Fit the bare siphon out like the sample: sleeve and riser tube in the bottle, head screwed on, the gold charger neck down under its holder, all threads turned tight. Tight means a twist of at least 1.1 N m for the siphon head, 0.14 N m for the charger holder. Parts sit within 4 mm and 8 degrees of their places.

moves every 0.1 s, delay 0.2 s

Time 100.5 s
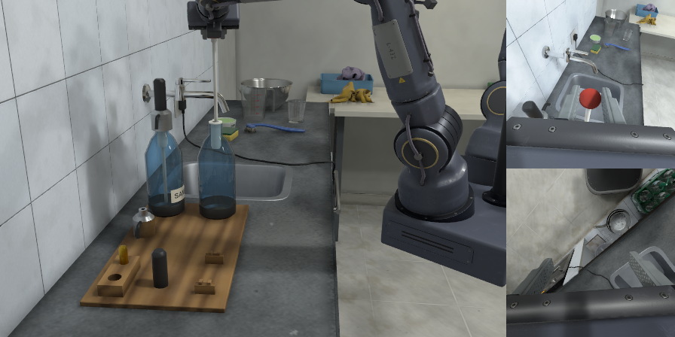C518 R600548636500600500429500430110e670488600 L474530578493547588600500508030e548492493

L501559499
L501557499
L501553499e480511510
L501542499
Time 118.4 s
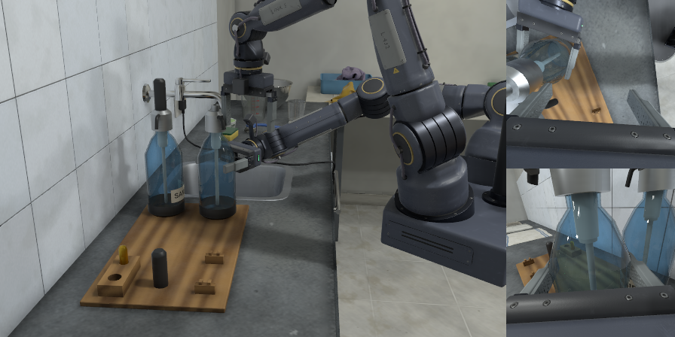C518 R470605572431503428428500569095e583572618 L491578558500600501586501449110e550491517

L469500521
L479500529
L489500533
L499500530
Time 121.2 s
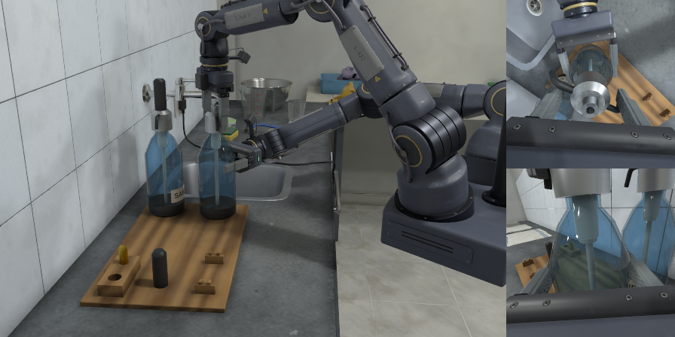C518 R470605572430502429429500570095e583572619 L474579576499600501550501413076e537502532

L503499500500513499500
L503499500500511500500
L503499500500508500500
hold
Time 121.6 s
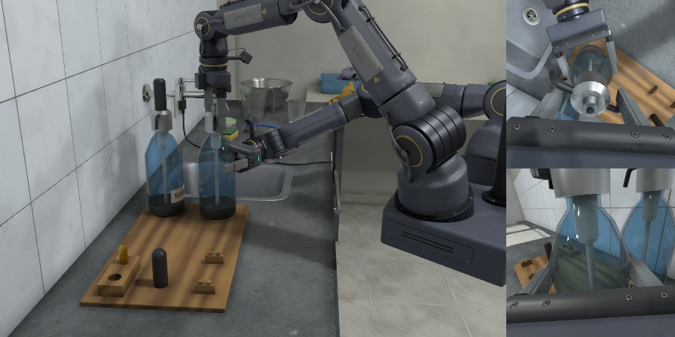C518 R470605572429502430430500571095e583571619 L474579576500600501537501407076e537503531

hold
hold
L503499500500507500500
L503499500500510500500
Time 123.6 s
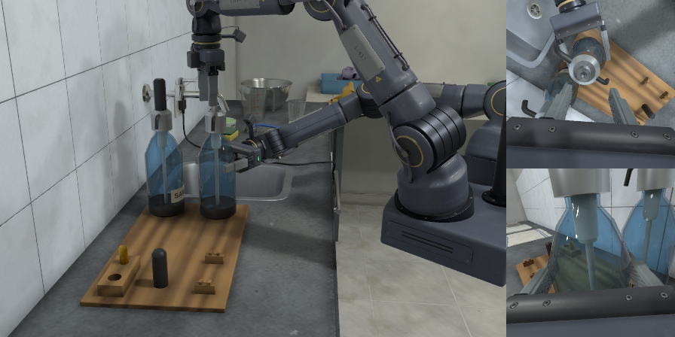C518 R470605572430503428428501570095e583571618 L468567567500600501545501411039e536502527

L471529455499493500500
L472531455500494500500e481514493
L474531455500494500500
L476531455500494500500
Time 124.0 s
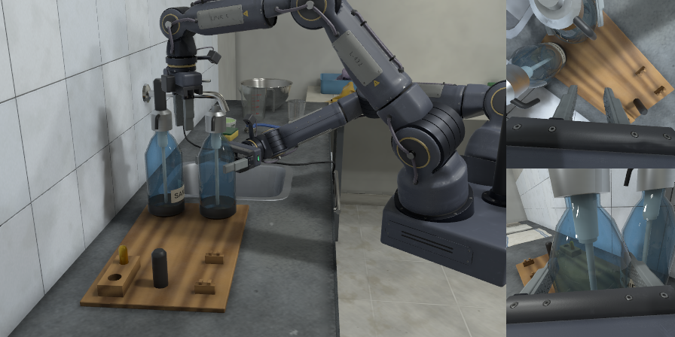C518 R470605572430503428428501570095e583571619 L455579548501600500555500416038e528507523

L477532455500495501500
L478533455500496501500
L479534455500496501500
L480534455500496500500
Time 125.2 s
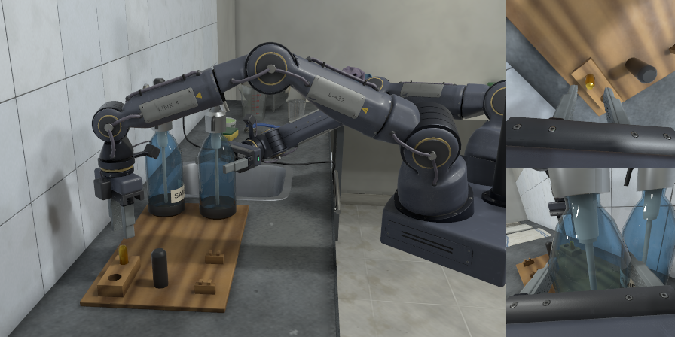C518 R470605572430503428428501570095e583571619 L431618498500600500568500426038e506534505

hold
L501500500
L500507502
L500515504500499500500
L500519503
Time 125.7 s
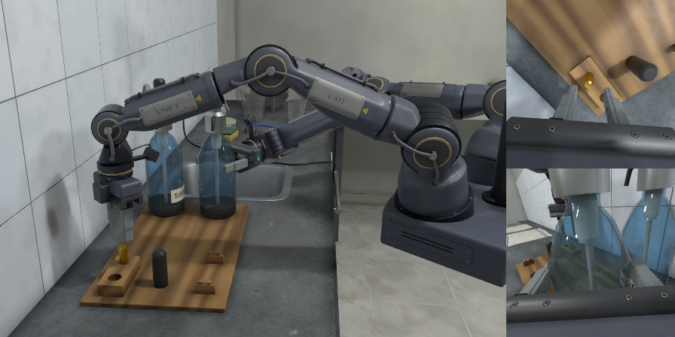C518 R470605572430503428428501570095e583571618 L431618497500600500568500426038e505536504

L501519501e495513505
L501518500
L501517501
L501509500
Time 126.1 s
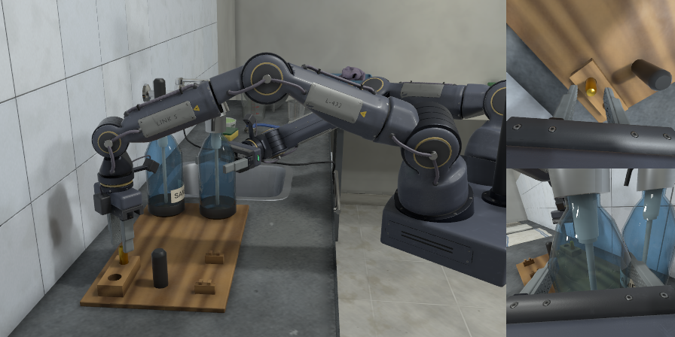C518 R470605572430503428428501570095e583571619 L431625498500600500568500427038e504539505

hold
hold
L501499500499500500475
L501499500
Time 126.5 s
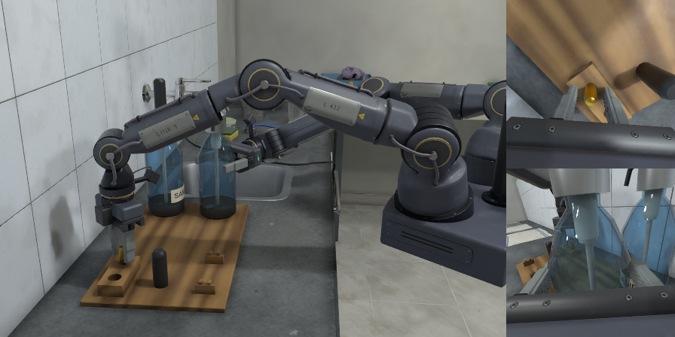C518 R470605572431503428428501570095e583571619 L431630498500600500568500427038e503542506

hold
hold
hold
hold
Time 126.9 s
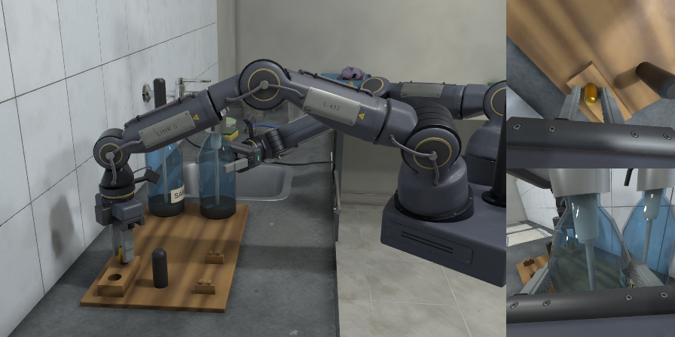C518 R470605572431503428428501570095e583571619 L431630498500600499568499427022e503542506

hold
L501499500500500501494
hold
hold
hold
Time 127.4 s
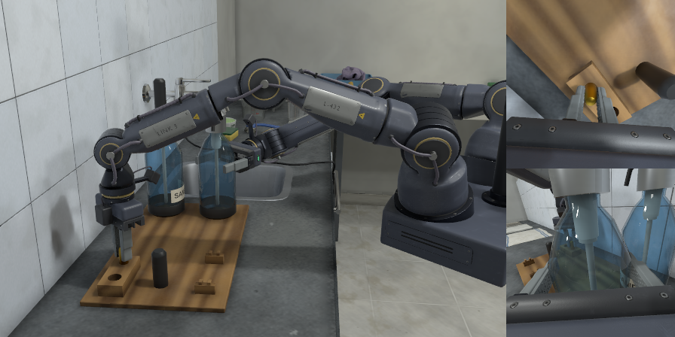C518 R470605572431503428428501569095e583571619 L431630498500600499568500427017e503542506

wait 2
L501485500
L502470501500499500500
L504462505501492500500
L508461511501482499500
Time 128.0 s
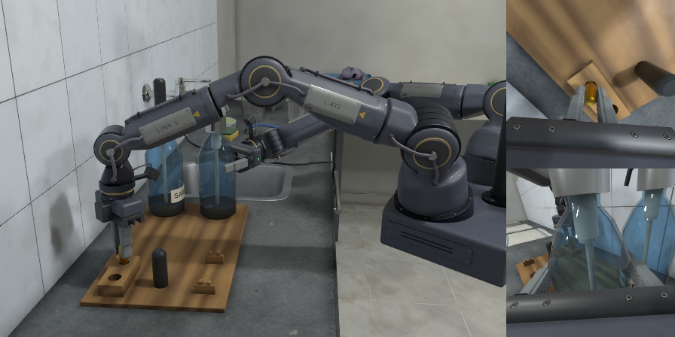C518 R470605572431503428428501569095e583571619 L431625498499600499569500427017e504538506

L514457520500467499500
L518453529500456500500
L522451534500450500500
L523453535500449499500
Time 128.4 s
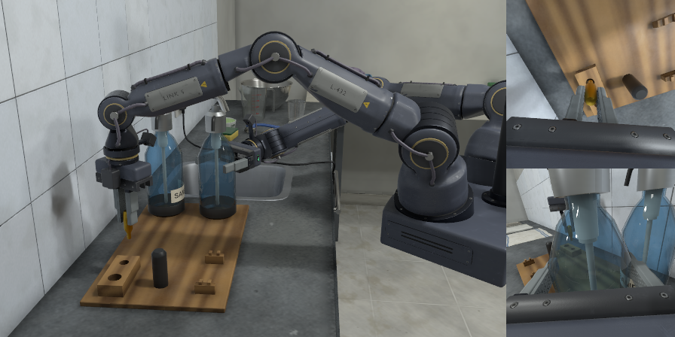C518 R470605572431503428428501569095e583571618 L434610504500600500589500455017e508530509

L523455536500449499500e523475525
L522456537500449499500e523478525
L523457540500448499500e524480524
L524458540500448500500e524482521
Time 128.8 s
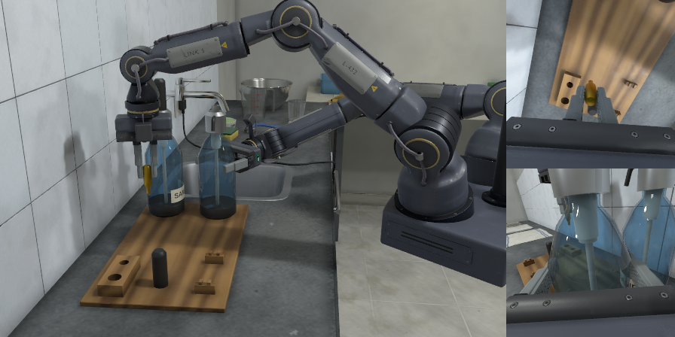C518 R470605572431503428428501569095e583572618 L443591519500600500597500526017e518515518

L525460541500448500500e524486521
L525461541500448499500e522489521
L525464543500449499500e520491522
L524468543500451499500e519495522
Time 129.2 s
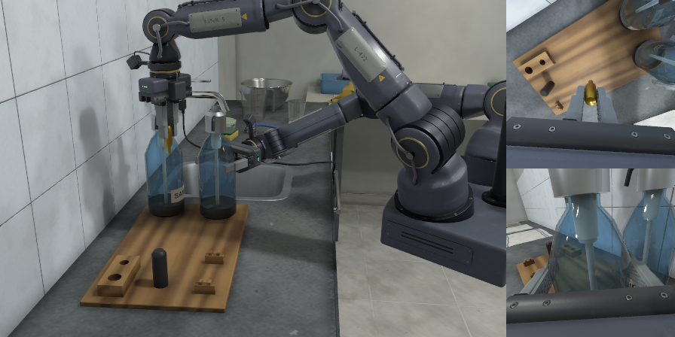C518 R470605572431502428428501569095e583572618 L454571538500600500545500589017e532506529

L526470546500450500500e520497523
L527473547500451500500e519499523
L527479548501453500500e517501524
L526486548501456499500
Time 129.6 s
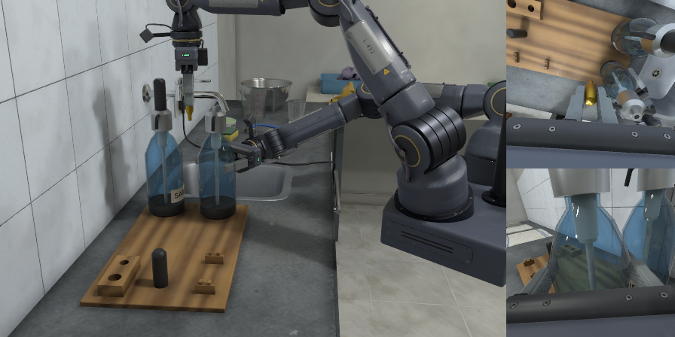C518 R470605572431502428428501569095e583572618 L463560554500600500485500599017e538504536

L523494542500464499500
L518499533500473500500
L511500518500485500500
L505500506
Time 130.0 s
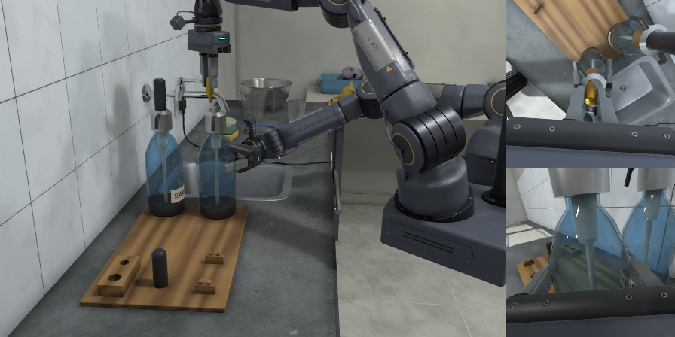C518 R470605572431502428428501569095e583572618 L473556575501600501431500572017e546505547

hold
hold
hold
hold
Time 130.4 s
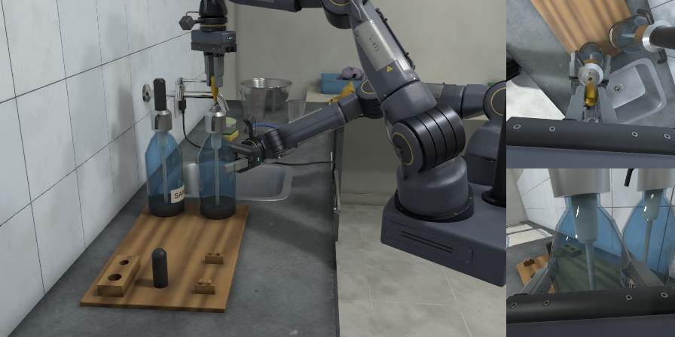C518 R470605572431502428428501569095e583572618 L474556576501600501427500569017e547506548

L501501499500500501500
L501504499
L501506500499500501500
L501507500
L501506500
L501506499
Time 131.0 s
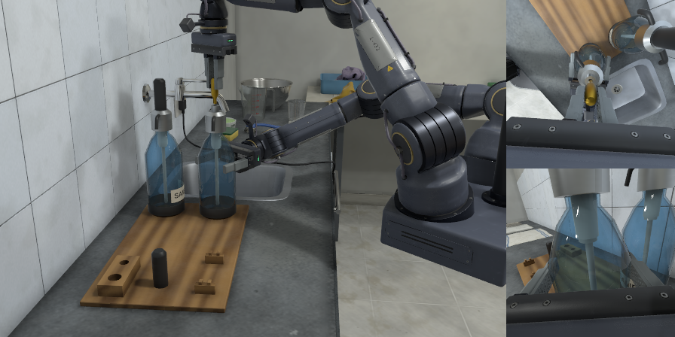C518 R470605572431502428428501569095e583572618 L474558576500600500427500569017e548506549

L501506499
L501505499
L501503500
hold
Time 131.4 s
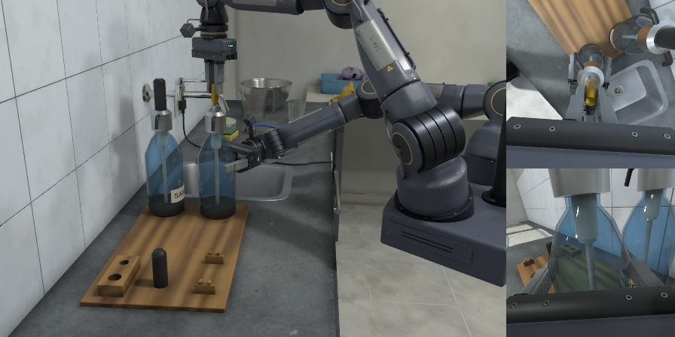C518 R470605572431502428428501569095e583572618 L474561576500600500427500569017e548506549

hold
L501500499500500500515
hold
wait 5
L501500500
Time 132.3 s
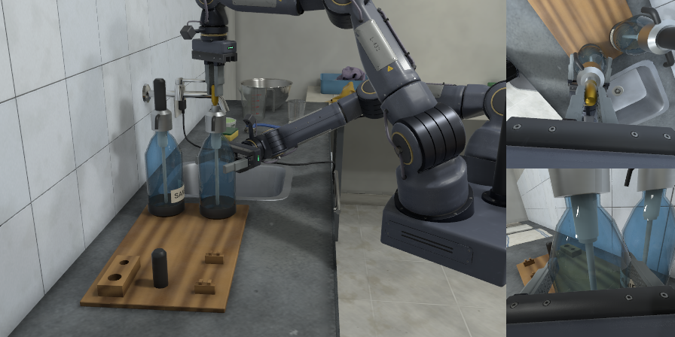C518 R470605572431502428428501569095e583572618 L474561576500600500427500569017e548506549

hold
hold
L501492500
L501480500
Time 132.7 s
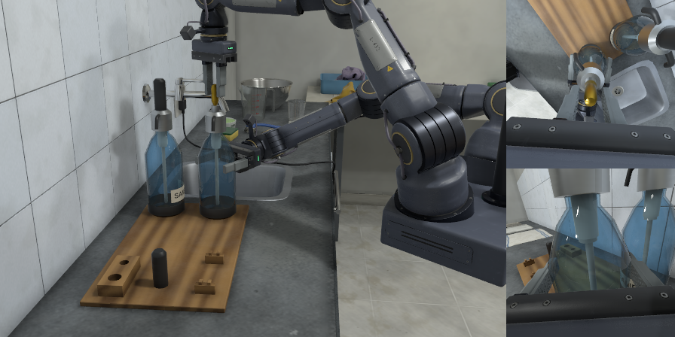C518 R470605572431502428428501569095e583572618 L474561576500600500427500569032e548506549

L500474497500495500518
L498478492500488500500
L494490480500479500500
L488504465501472500500e497498495
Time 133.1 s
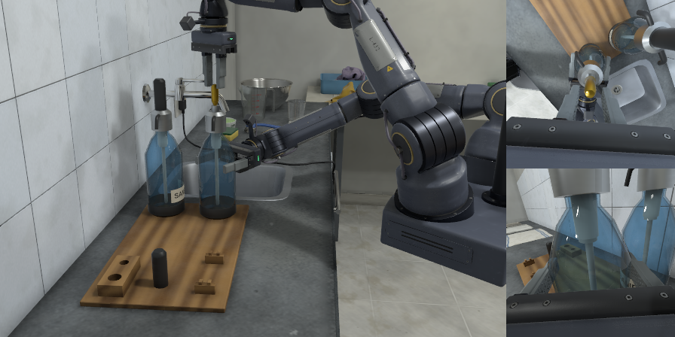C518 R470605572431502428428501569095e583572618 L474554575500600500424500565032e546505547

L485516454501471500500
L484524450500472500500
L484529448500473500500
L486531449500476500500
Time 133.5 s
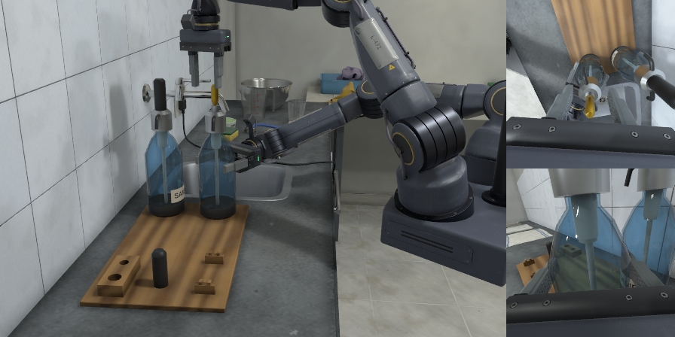C518 R470605572431502428428501569095e583572618 L469557560500600500405500532050e545504544

L487532450499478500500
L488534450499479500500
L488536451500480501500e481512496
L489537451500481501500
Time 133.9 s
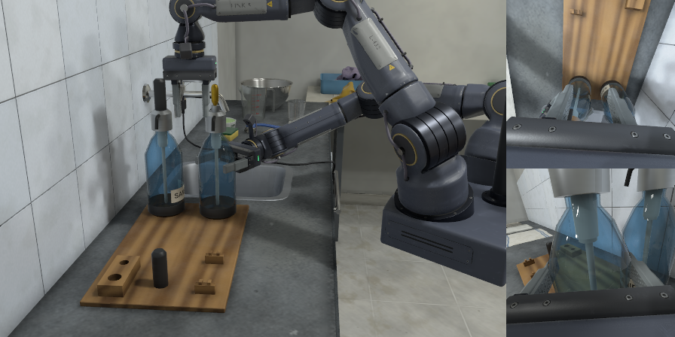C518 R470605572431503428428501569095e583571618 L462571539501600500400501497050e539506541

L491536453500482500500
L491537454500482500500
L492538454500482500500
L492540453499483500500
